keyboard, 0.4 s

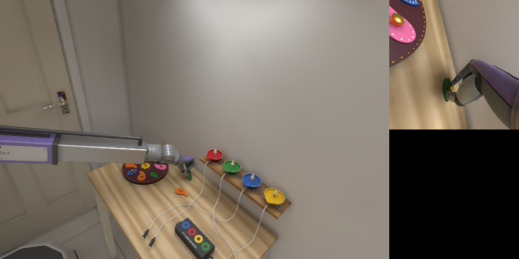R 29 800 849, 40 90 -15, 34 0 94, 2, tips 15 33 122, 16 63 122, 6 36 87, -9 32 78, -18 32 70. Base. Camera 825, 4 53 85, 100 -8 0

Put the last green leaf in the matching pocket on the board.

> f1 x2 thumb 1 10 -3 index 1 -7 -1 middle 0 -1 -3 ring 0 -1 -2 little 1 -1 -3
